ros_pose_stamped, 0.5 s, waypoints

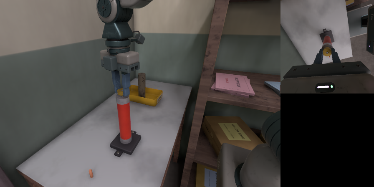R 492 -13 227, 0 0 -100, -98 19 0, 27. Camera 255 323 424, 41 -79 -46, -89 -45 -1
pose: {position: {x: 0.4918, y: -0.0134, z: 0.2270}, orientation: {x: 0.638, y: -0.770, z: -0.001, w: 0.001}}
gripper: {position: 0.0270}

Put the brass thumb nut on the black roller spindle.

pose: {position: {x: 0.4928, y: -0.0136, z: 0.2248}, orientation: {x: 0.236, y: -0.972, z: 0.006, w: 0.001}}
gripper: {position: 0.0420}
